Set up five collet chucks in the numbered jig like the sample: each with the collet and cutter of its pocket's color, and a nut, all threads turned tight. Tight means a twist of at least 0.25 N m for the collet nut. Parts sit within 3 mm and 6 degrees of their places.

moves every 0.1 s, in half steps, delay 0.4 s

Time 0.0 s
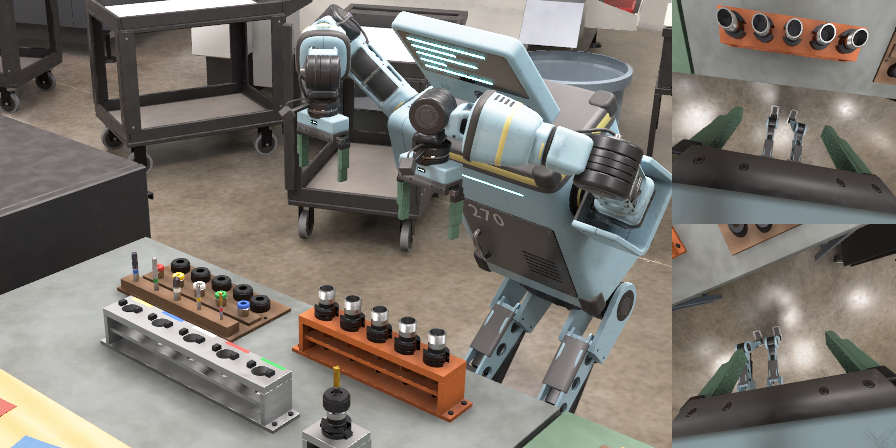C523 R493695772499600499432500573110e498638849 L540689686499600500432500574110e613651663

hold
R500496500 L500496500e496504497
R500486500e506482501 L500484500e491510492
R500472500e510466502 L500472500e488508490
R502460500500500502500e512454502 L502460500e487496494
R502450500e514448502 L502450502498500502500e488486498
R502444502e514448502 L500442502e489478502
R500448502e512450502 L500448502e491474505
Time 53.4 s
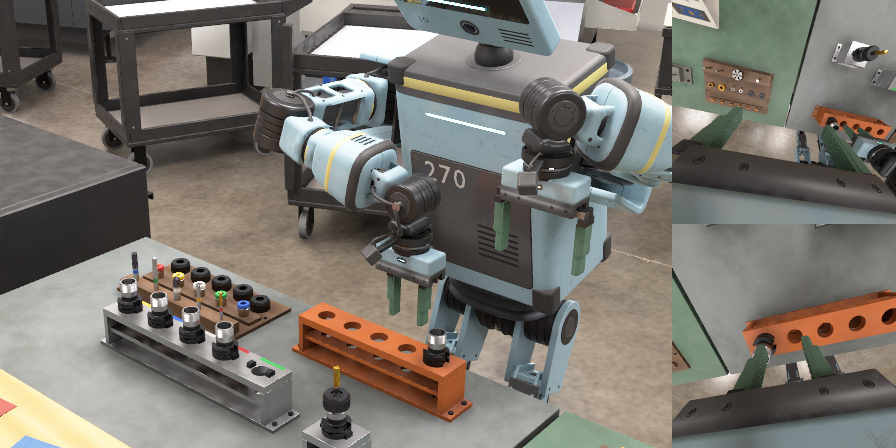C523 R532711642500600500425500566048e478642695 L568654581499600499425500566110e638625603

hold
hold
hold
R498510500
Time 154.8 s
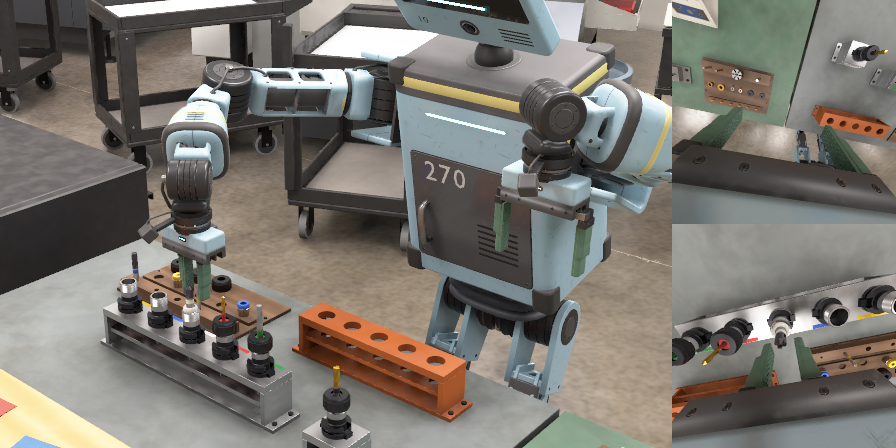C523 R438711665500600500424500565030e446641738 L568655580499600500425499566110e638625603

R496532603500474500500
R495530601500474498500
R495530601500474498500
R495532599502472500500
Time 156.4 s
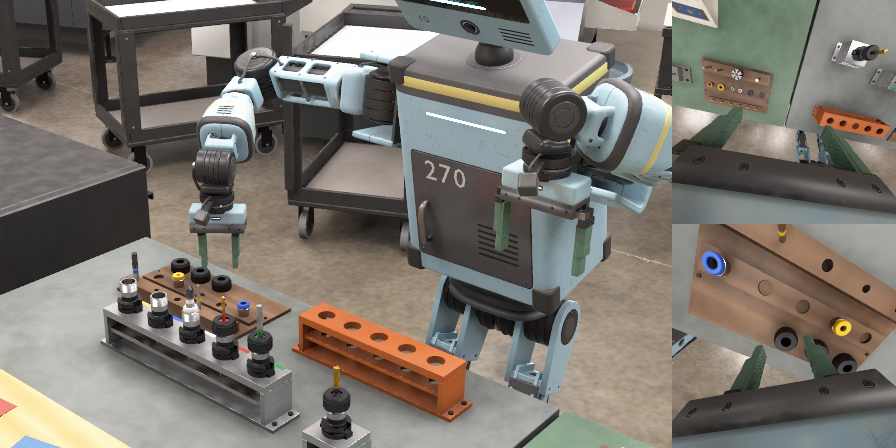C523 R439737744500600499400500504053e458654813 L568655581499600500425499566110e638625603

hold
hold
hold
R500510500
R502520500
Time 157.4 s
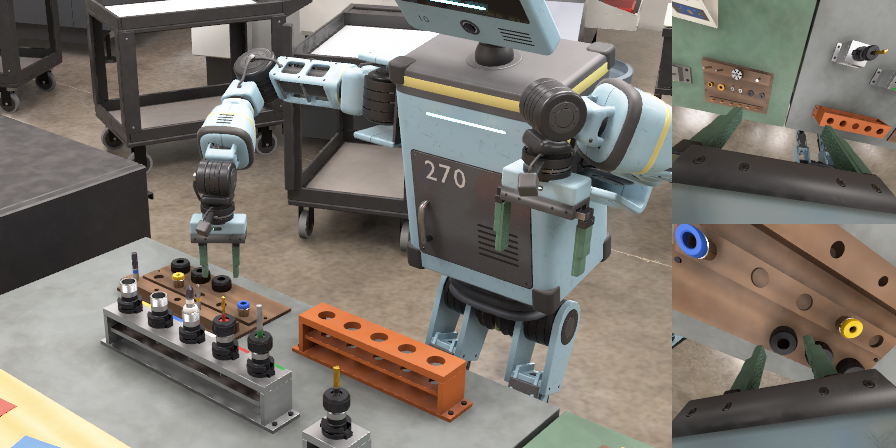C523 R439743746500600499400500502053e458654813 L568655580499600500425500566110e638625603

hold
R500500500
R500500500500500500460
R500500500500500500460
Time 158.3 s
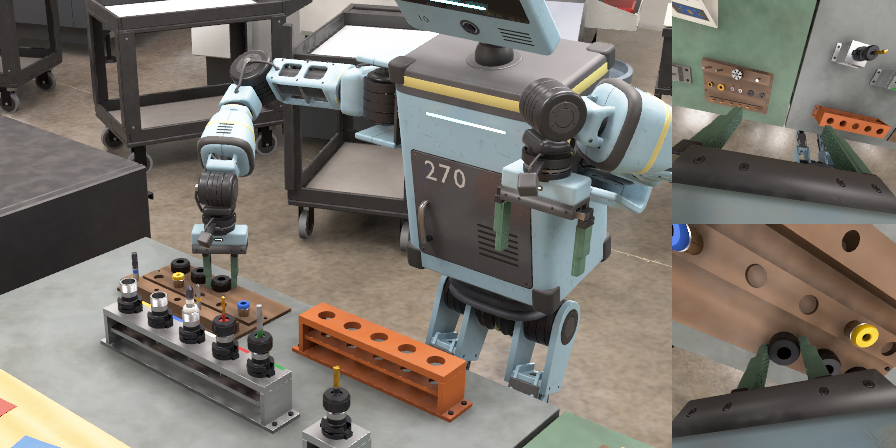C523 R439749746499600499400499502042e456655810 L568655580499600500425500566110e638625603

R500472500
R498448486500496500500
R498428463502486500500
R497424438502474500500
R494430420500466500500
R494440410500462498500
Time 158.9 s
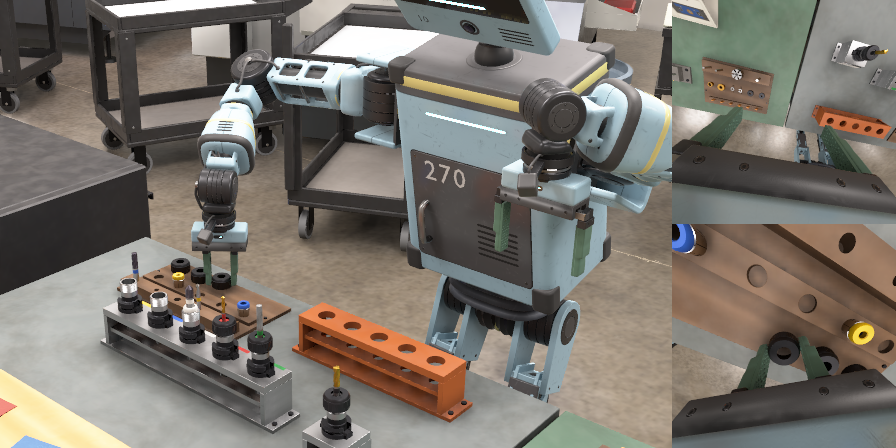C523 R439746746499600499400499502041e457655812 L568655580500600500425500566110e638625603

R496446408500462498500
R496448410500462500500
R494446410500462500500e470472418
R494448408500462500500e474468414
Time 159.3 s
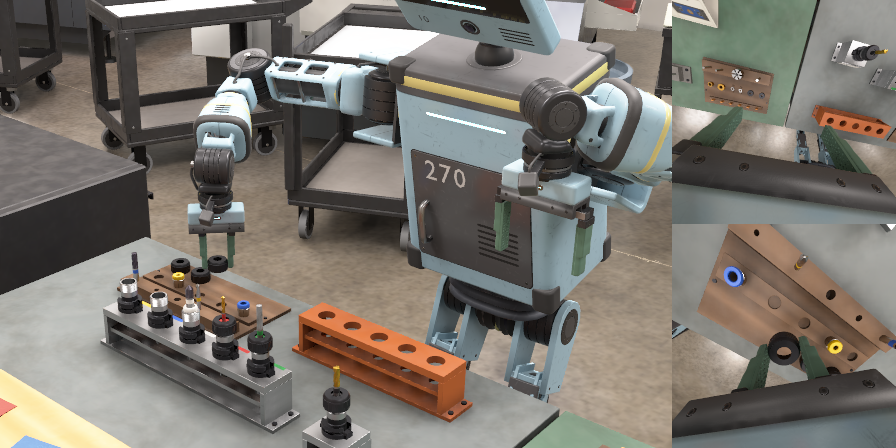C523 R438731734499600499401499485041e454653806 L568655581499600500425500566110e638625603

R494446408500462500500
R496448410500462500500
R496448408500462500500
R496448408500460500500
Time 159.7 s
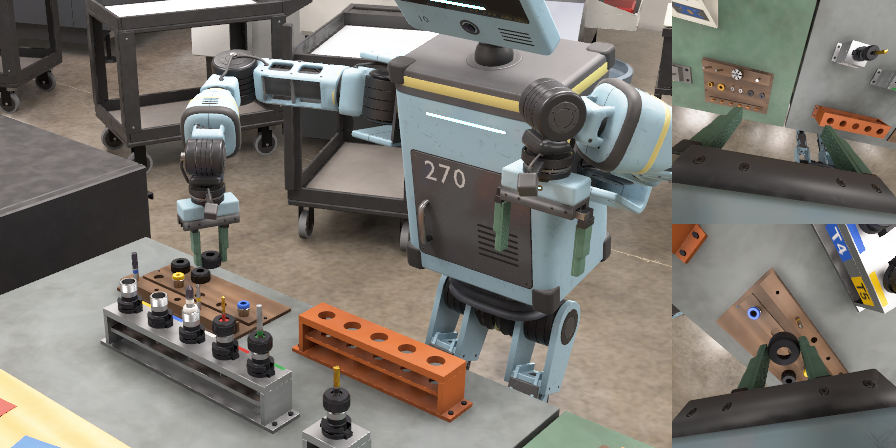C523 R437719714500600500409500457041e446648789 L568655581500600500425500566110e638625603

R494446408500460500500
R494448408500462500500e506476408
R496450408500462500500e512474409
R495458412500464500500e518482412
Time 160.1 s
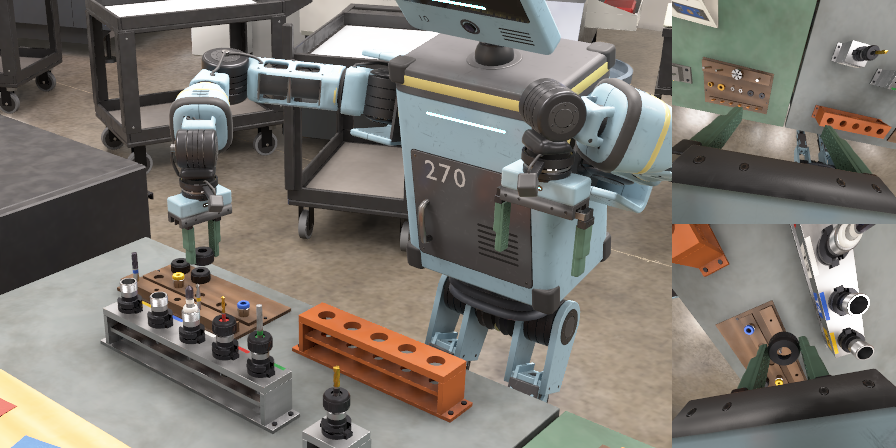C523 R436708694500600500425500433041e443643770 L568655580500600500425500566110e638625604

R496468418498466500500e520490418
R497490437498472500500
R497514461500482502500
R497520483500492502500
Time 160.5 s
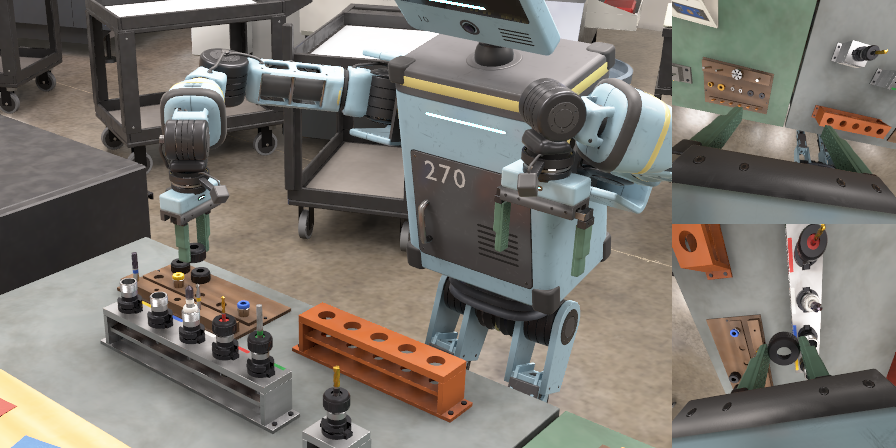C523 R435697675501600501448501414041e444638750 L568655580500600500425500566110e638626603

R499510496
hold
hold
hold
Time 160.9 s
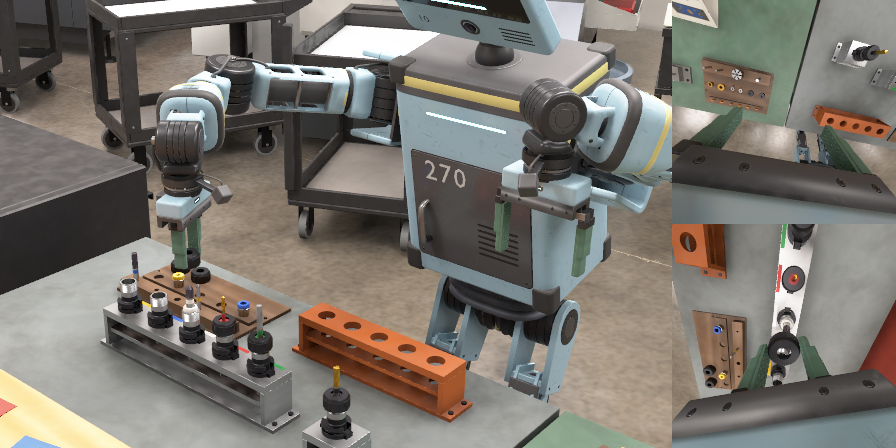C523 R435694661501600501467501406041e448638736 L568655580500600500425500566110e638625603

hold
R500500500
hold
hold
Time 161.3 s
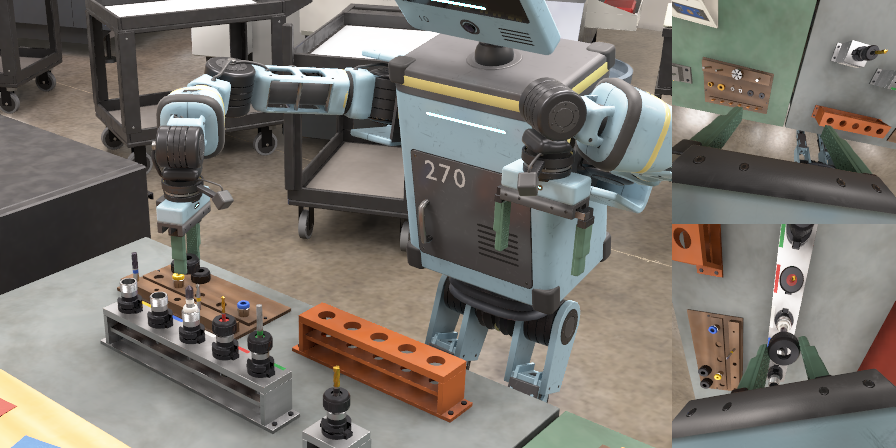C523 R435695660500600500468500405041e448638736 L568655581499600500425500566110e638625604

R500514500
R500532500
R500546500498502500500
R500548500
R500550500500500500500
R500550500e501518496
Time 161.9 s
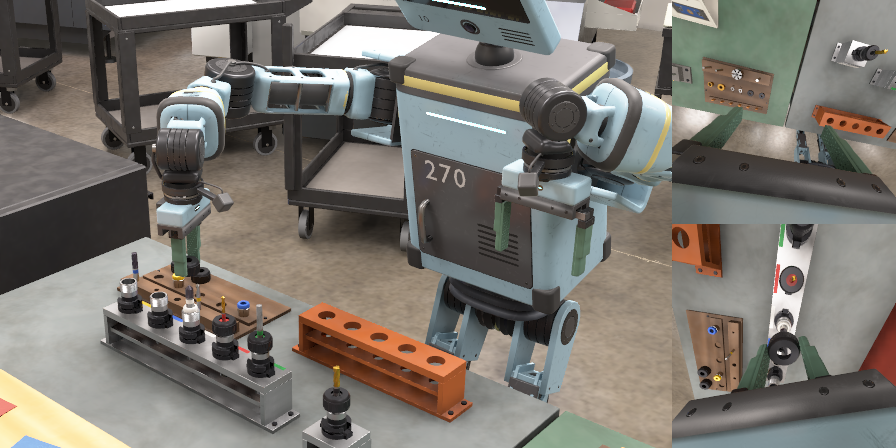C523 R435697660500600500468500405041e448639736 L568655580499600500425499566110e638625604

R500544500e501514496
R502536500e500514498
R502528500e500514498
R500522500500506500500e500510498
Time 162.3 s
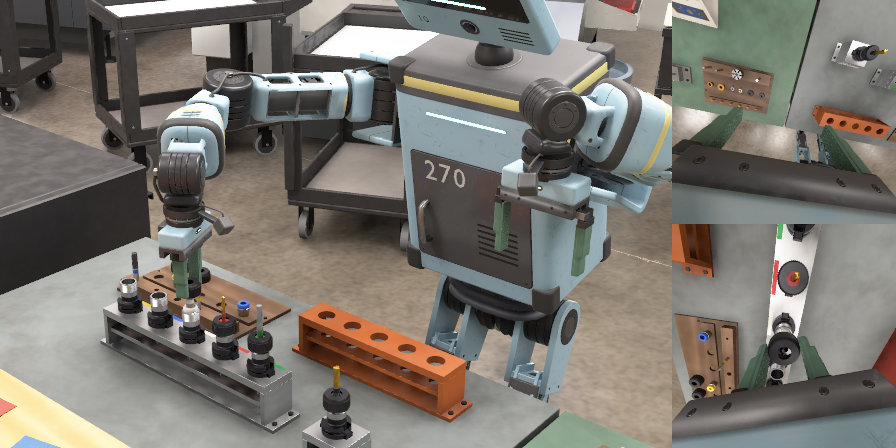C523 R435708660501600500467500406041e447644735 L568655581499600500425500566110e638625604

R500512500500532500500e500504500
R500504500500560500500
R500504500500576500500
R500504500502578500500e500496498
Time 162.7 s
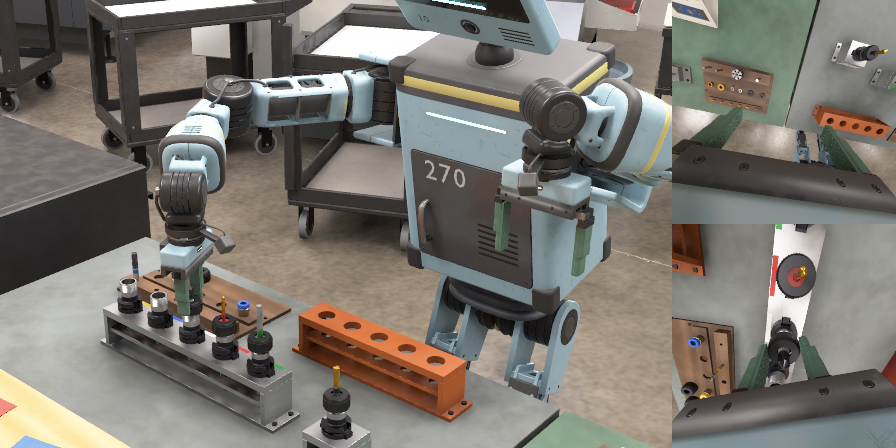C523 R435716660500600500466500406041e447647735 L568655580499600500425500566110e638625604

R500504500502580500500
R500504500500574500500
R500504500500548500500
hold
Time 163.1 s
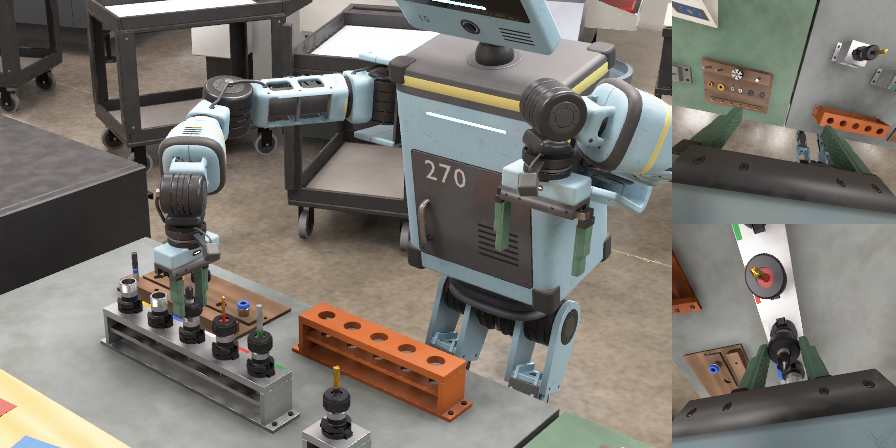C523 R435716660500600499430500429041e447648735 L568655581499600500425500566110e638625604

hold
hold
R500504500500500498510
hold
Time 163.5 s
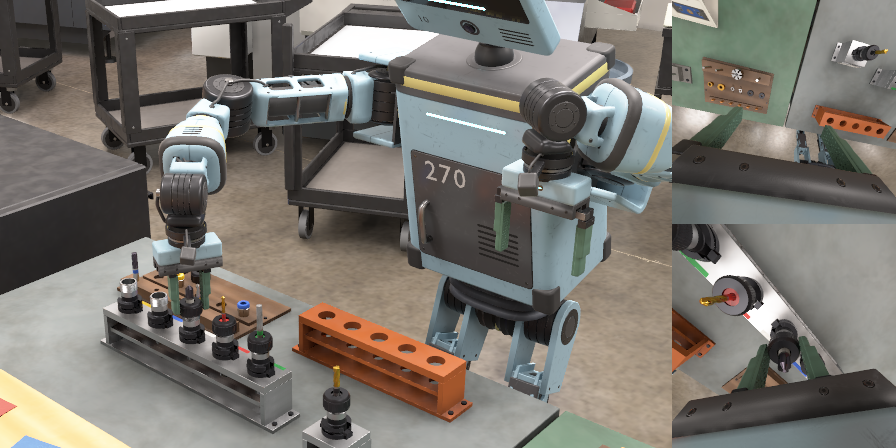C523 R435716660500600499407500464041e447647735 L568655581499600500425500566110e638625603

hold
hold
R498502498
R492506497
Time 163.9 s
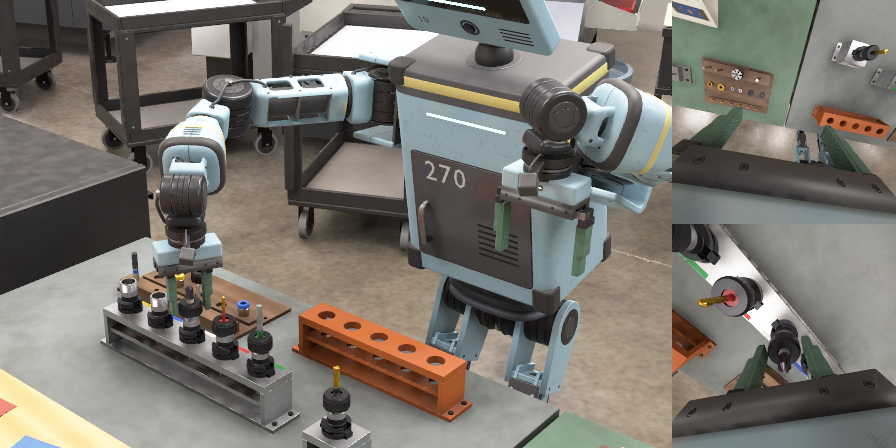C523 R435717660501600499406501465052e447647735 L568655580499600500425499566110e638625603

R494508487
R501504470
R499502459
R485502457e523504451
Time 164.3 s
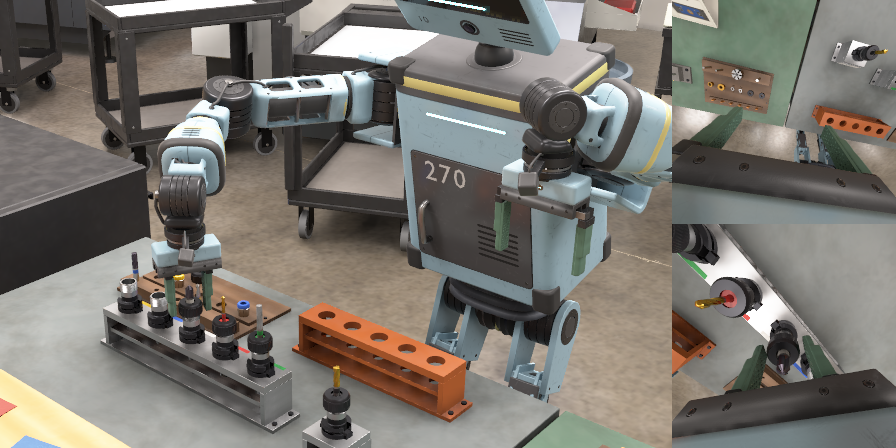C523 R434717660501600499407501465051e447648735 L568654581499600500425499566110e638625603

R467502466
R455500478
R456502496
R461500513500500502500
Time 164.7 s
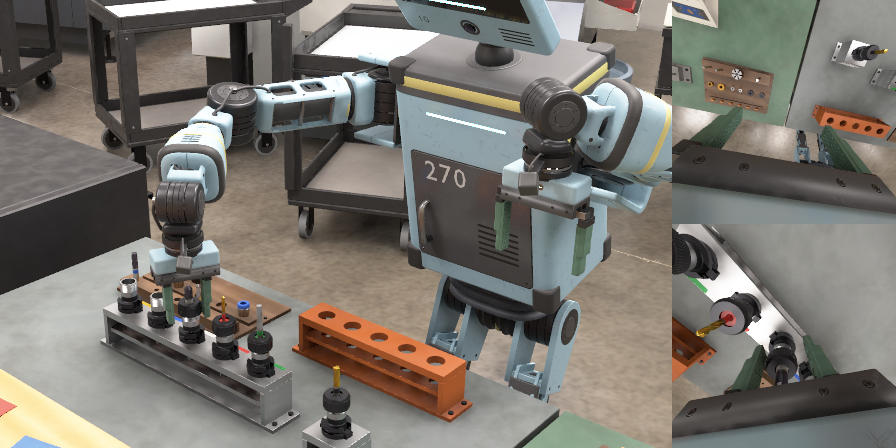C523 R434718654502600500407501464052e449649729 L569655581499600500425500566110e638625603

R466498531
R472500544
R483502550
R498500548
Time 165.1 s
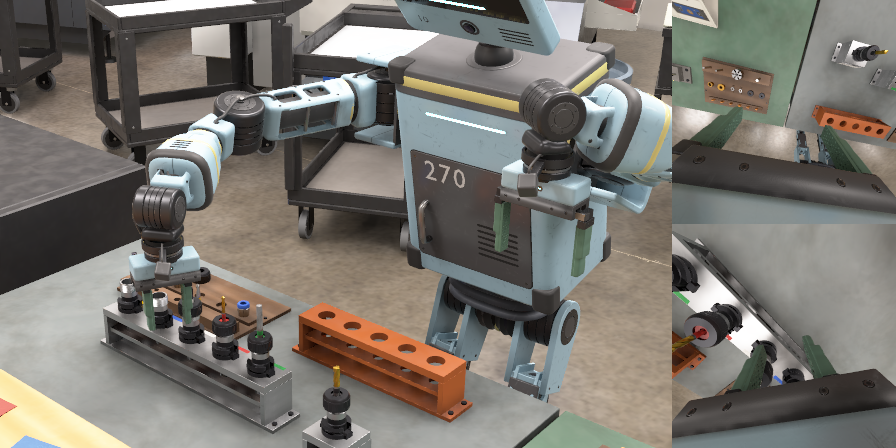C523 R426718650502600499406501465051e454651721 L568655580500600500425500566110e638625603

R515500543e479484549
R535502534
R547502520
R550500505
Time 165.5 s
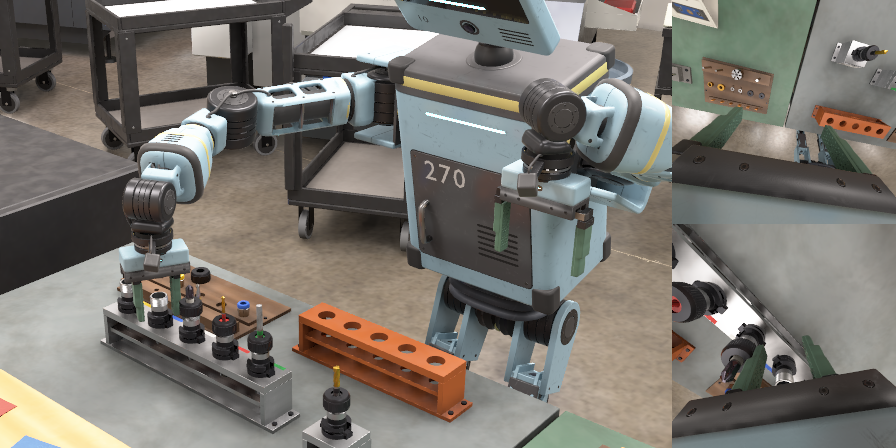C523 R421718658500600499406500465051e450651728 L568655580499600500425499566110e638625603

R546500484
R539500464
R528500454
R517500450
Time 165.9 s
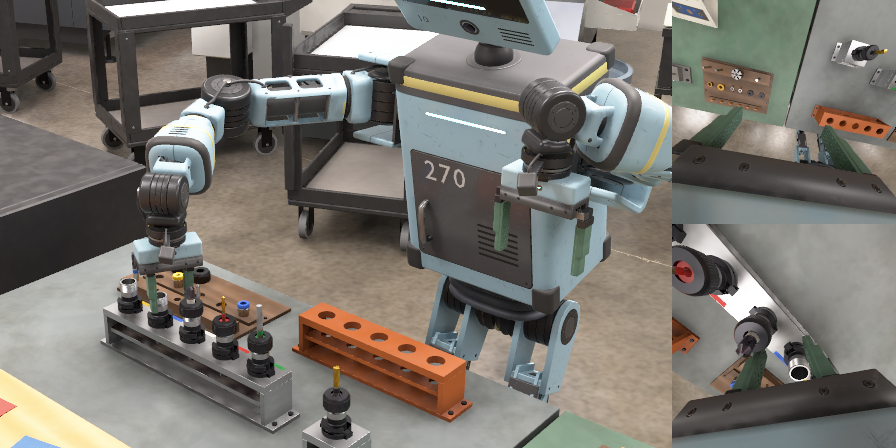C523 R427718665500600500406500465051e446648737 L568655581499600500425500566110e638625603

R502500454
R485500459
R469500468
R457500480
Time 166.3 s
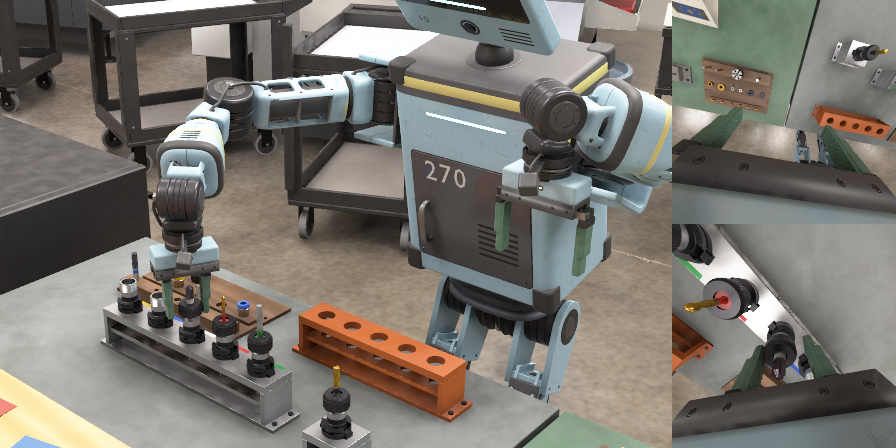C523 R434718658501600500407501464052e448648733 L569655580499600500425499566110e638625603

R456502496
R461500513e503498496
R466500531e491492517
R472500542e480494535
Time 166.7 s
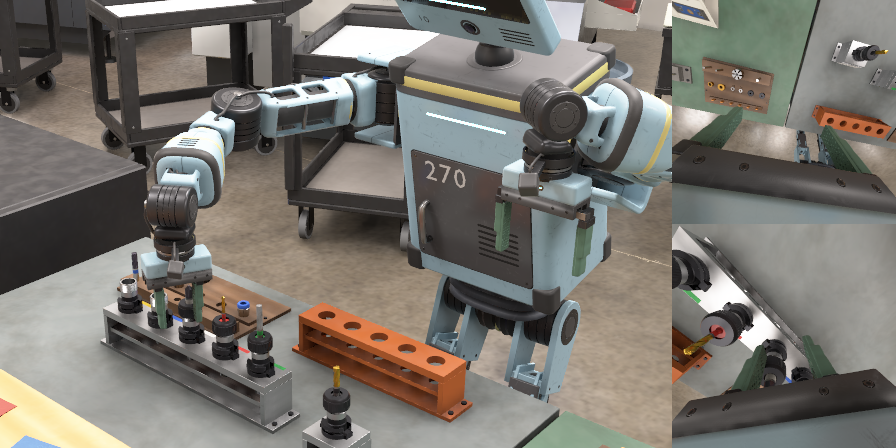C523 R430718650501600500406501465051e452651724 L568655580499600500425500566110e638625603

R485502548e474494546
R498502548
R515500543
R534502536
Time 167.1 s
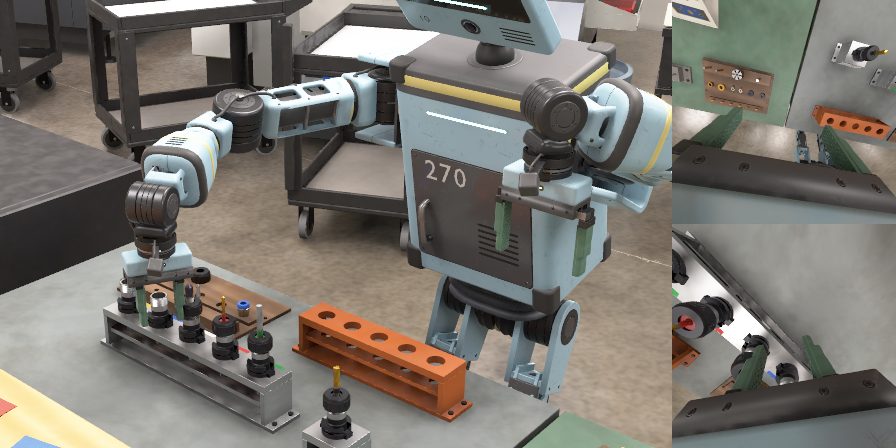C523 R423718653501600499406501465051e453651723 L569655580499600500425499566110e638625604

R547502520
R550500503
R546500484
R539500464
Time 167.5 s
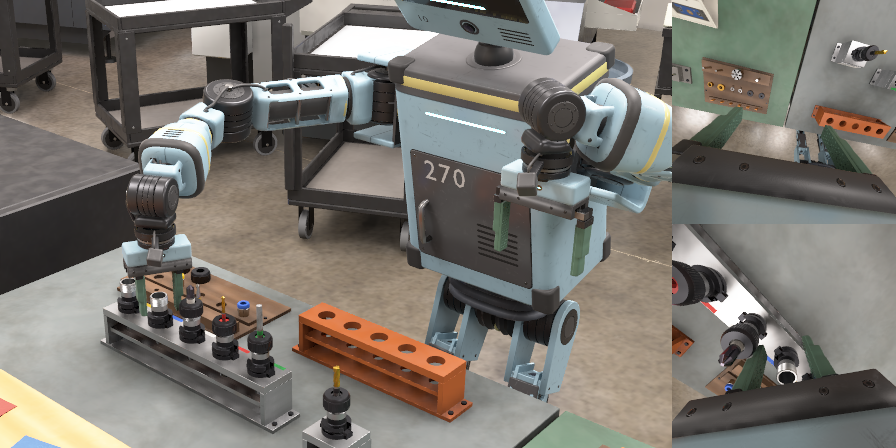C523 R422718663500600499406500465051e448649733 L568655581499600500425500566110e638625603

R528502454
R517500450
R502500454e520500453
R485500457
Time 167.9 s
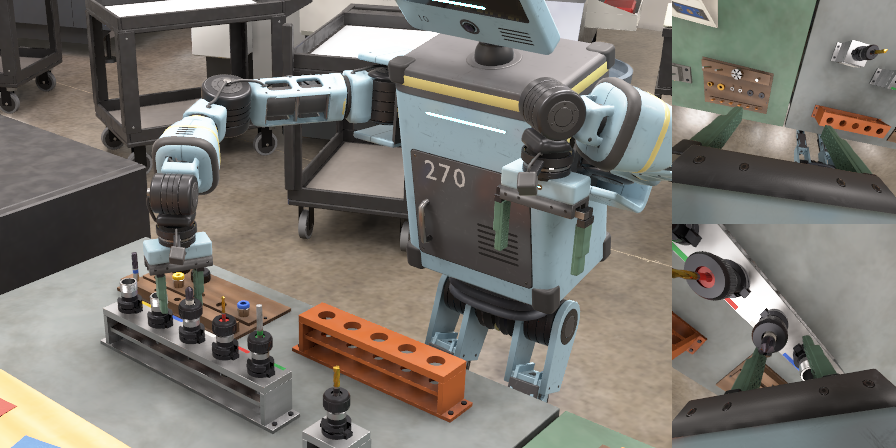C523 R431718663500600500407500465052e446648738 L568654581499600500425500566110e638625604

R467498466
R459502481
R456502496
R461500513
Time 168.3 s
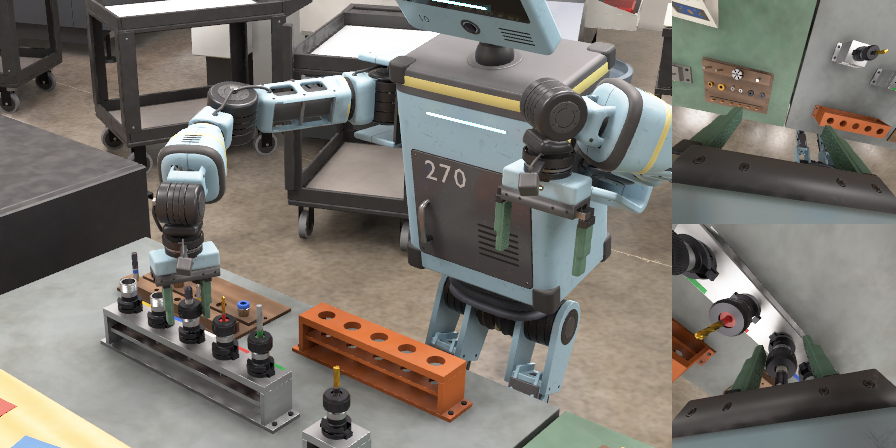C523 R434718653501600500407501464052e450649728 L569654581499600500425500566110e638625604

R466500531
R474502544
R485502548
R498500548
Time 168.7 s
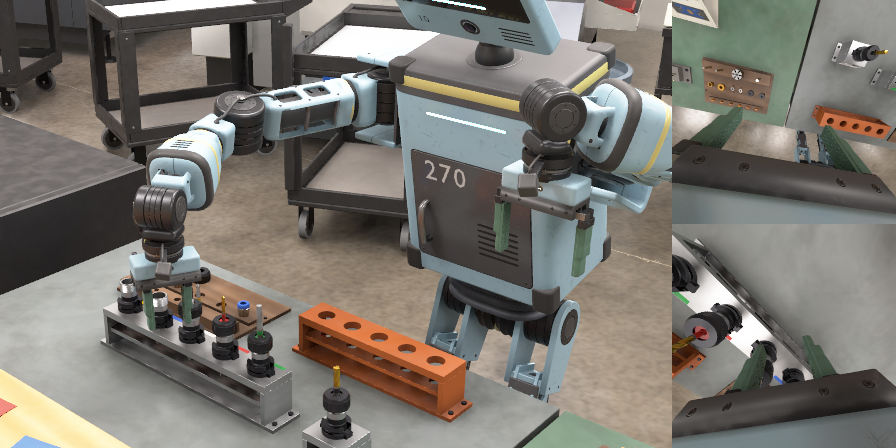C523 R426718650501600499406501465051e454651721 L568655580500600500425500566110e638625604

R515500543e479484549
R535500534
R548500518
R550500503
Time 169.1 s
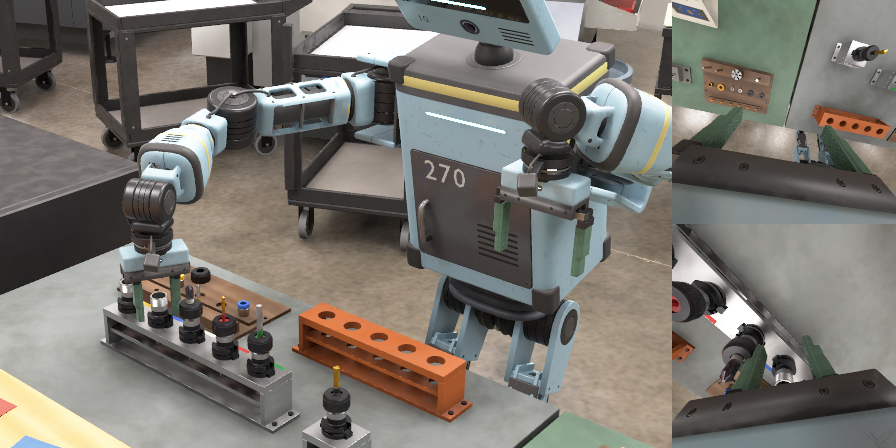C523 R421718658500600499406500465050e450651728 L568655580500600500425500566110e638625604

R545500486
R539500464
R525502464
R510500477
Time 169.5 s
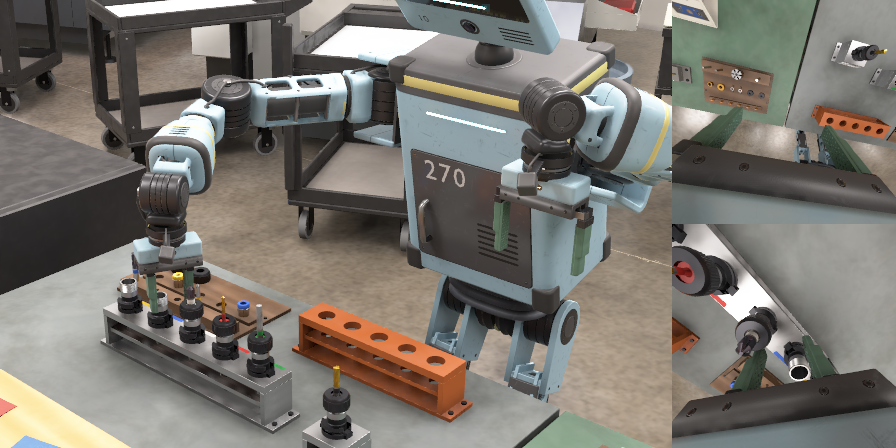C523 R427718665500600500406500465051e446648737 L568655581499600500425500566110e638625604

hold
hold
hold
hold
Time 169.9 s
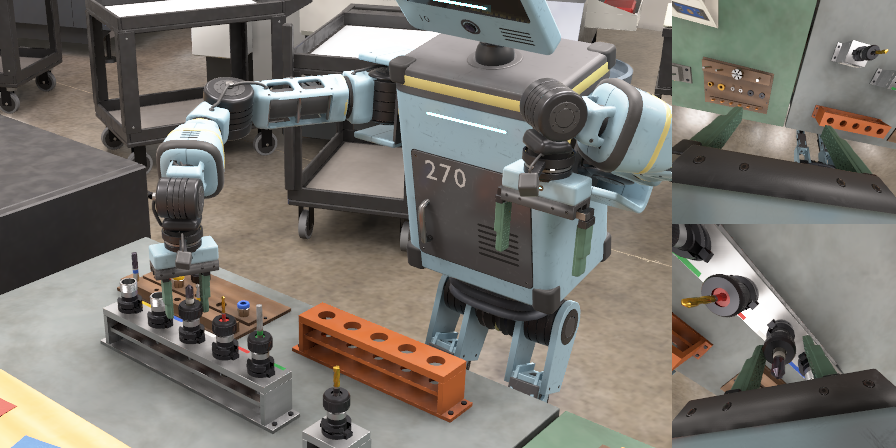C523 R434718660500600500407500464052e447648734 L569655580499600500425499566110e638625604

R503500480
R505500462
R494500454
R477500459
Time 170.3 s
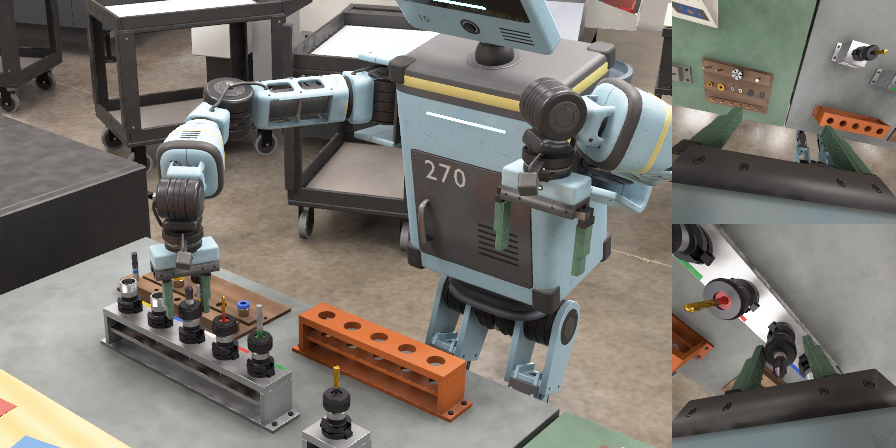C523 R434718659501600500406500465052e448648734 L568655581499600500425500566110e638625604

R462500473
R455502488
R459500505
R464500522e495496507
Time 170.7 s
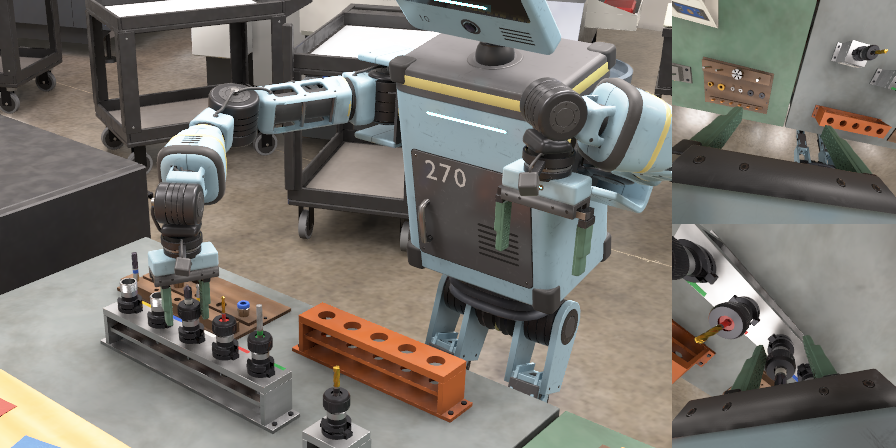C523 R433718652501600500406501465052e450650727 L569655581499600500425499566110e638625604

R469500537e483490527
R478502547
R493502550
R506498546
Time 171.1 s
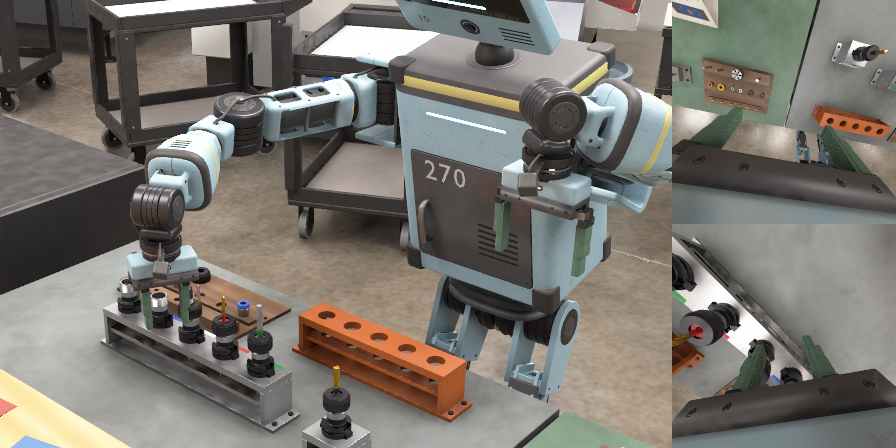C523 R425718651501600499406501465051e454652721 L568655580499600500425500566110e638625604

R526500539
R540500527
R549502513
R549500496
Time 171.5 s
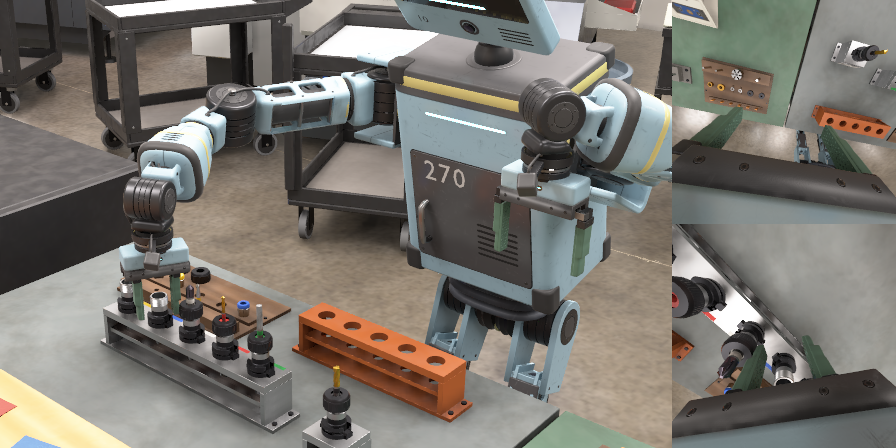C523 R421718660500600499406500465051e449650729 L568655580499600500425500566110e638625604

R545502475
R538500458e512496466
R529500464
R517502483498502500460
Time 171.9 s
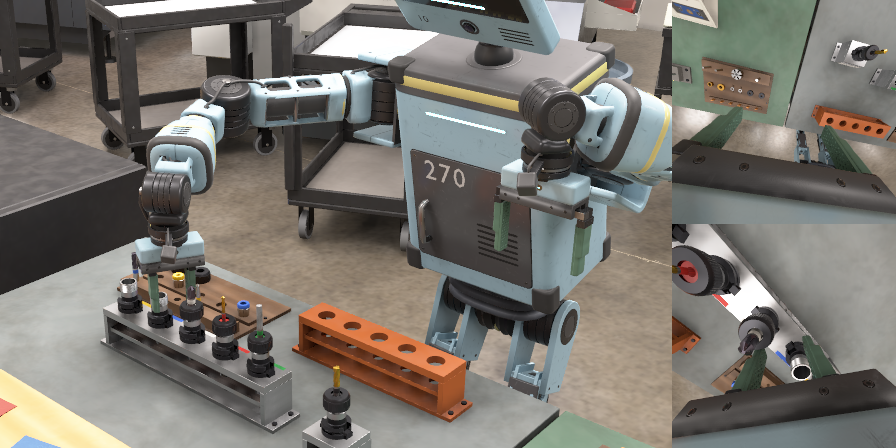C523 R428718665500600500406500465051e446648738 L568655581499600500425500566110e638625604

R508502499498502500460
R502500502498500500460
R500500502498500498490
R500500502500508498490
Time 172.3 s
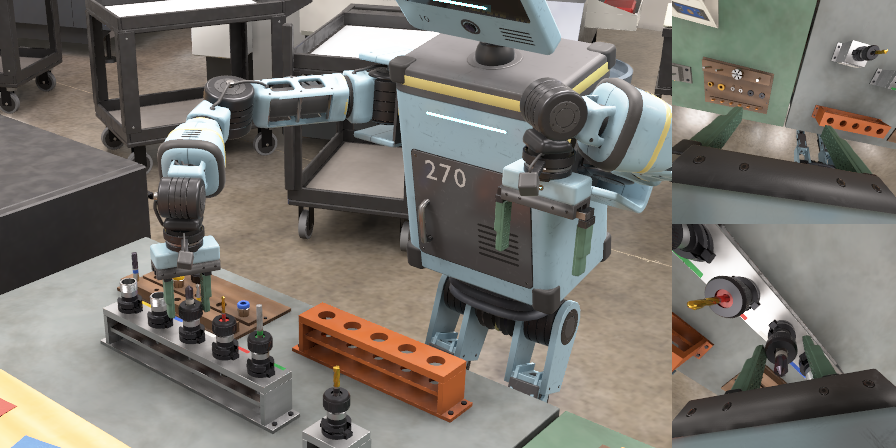C523 R434718660500600500407500464050e448648734 L569655580499600500425499566110e638625604

R500500502500544500490
R500500500502584500500
R500500500502606500500e501492496
R500500500500610502500
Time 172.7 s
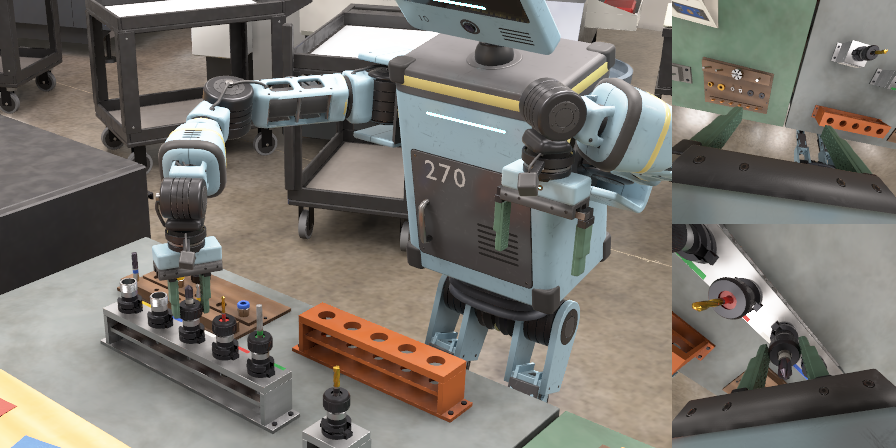C523 R435718660501600499406501465041e447648734 L568655580499600500425500566110e638625604

R500500500500612500500
R502500500500614500500e502492498
R502500500500612500500
R500500498500604502500
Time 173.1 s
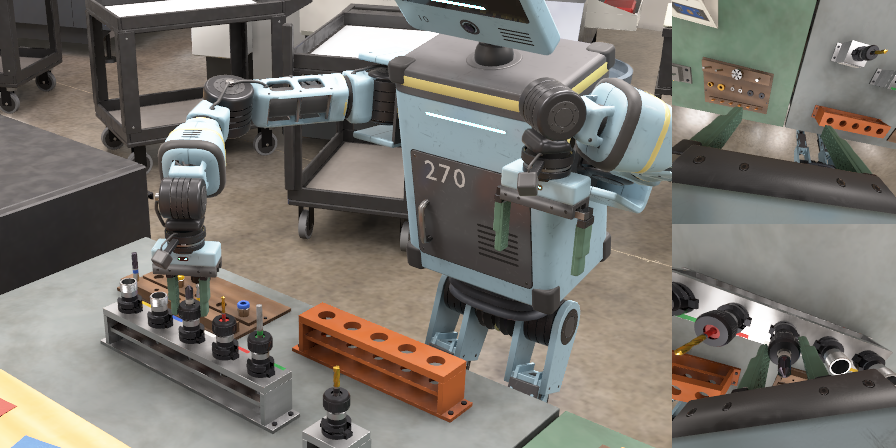C523 R435718660501600500403501523041e447647734 L568655581500600500425500566110e638625603

R500500498502566500500
hold
hold
hold
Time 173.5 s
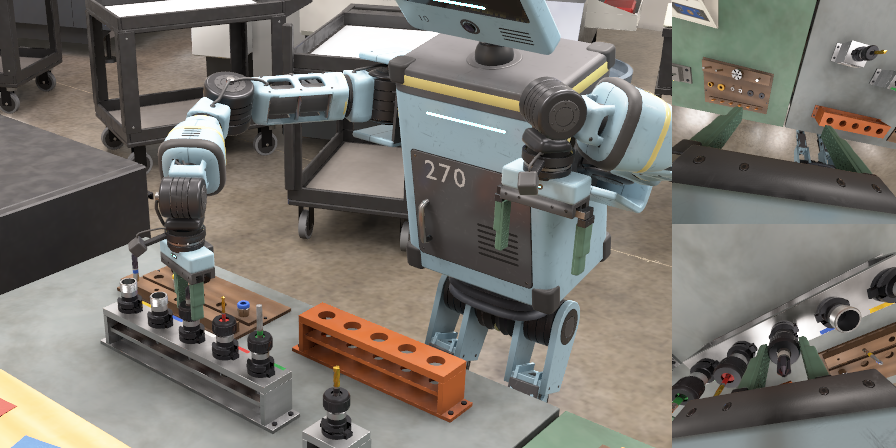C523 R435718660501600499449501586041e448646734 L568654581499600500425500566110e638625604

R502500498500546500500e500492498
R502500498500584502513
R500500498500564502500
R500500500500526500500
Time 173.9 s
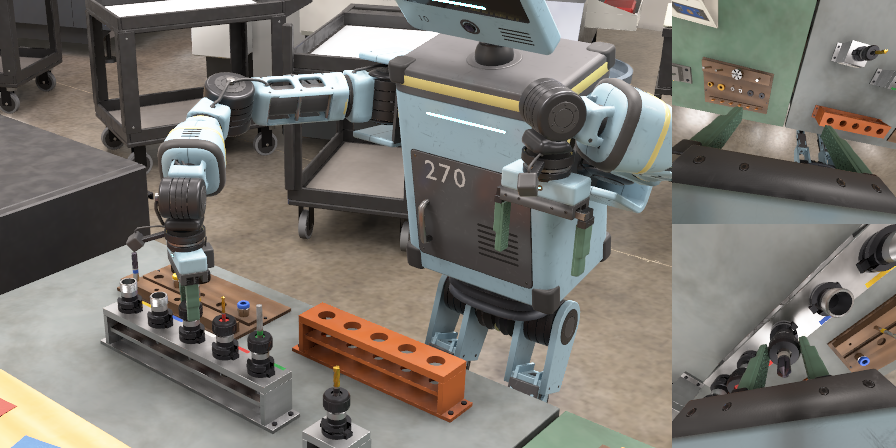C523 R435718660501600500467500594042e448646734 L568655581500600500425500566110e638625604

hold
R502500500
R516498499
R531494497
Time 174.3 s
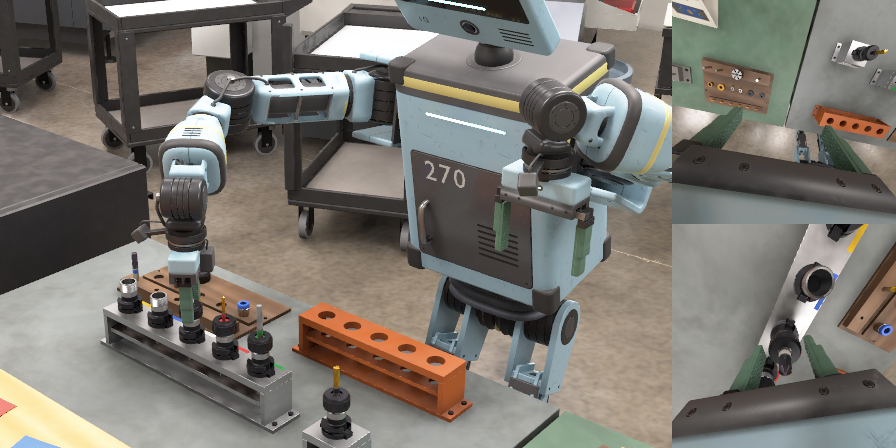C523 R435718660501600500507500600055e448645733 L568655580499600500425499566110e638625603

R535490498
R534486502500498500485
R538484515500492500500e497478516
R542482530500484500500
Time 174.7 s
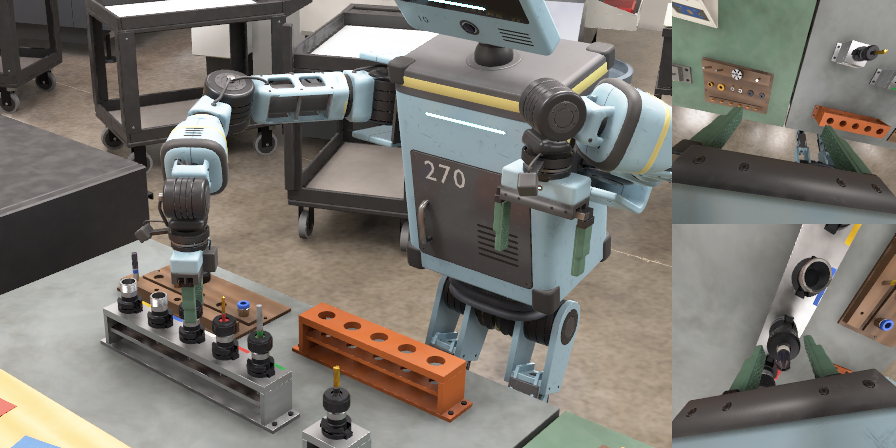C523 R437718660501600500507500600055e448645734 L568655580499600500425500566110e638625603

R536496549500474500500
R523516565500468500500
R513528575500464498500
R509532577500462498500
